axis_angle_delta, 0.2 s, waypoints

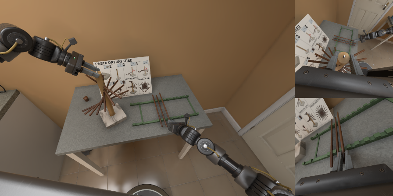R 566 -85 39, 70 43 -57, 31 -90 -29, 9. L 575 324 391, 27 -71 -65, -93 -35 0, 35. Base. Head 8 48. Camera 129 11 745, 66 9 -74, 14 -99 0

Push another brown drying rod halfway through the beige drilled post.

right position: -0.4 0.4 3.7; rotation: -0.20 -0.26 0.94 4.2; gripper: 0.0
left position: 0.0 0.0 0.1; rotation: -0.22 -0.98 0.01 0.2; gripper: 0.0
base: 0.0 0.0 0.0
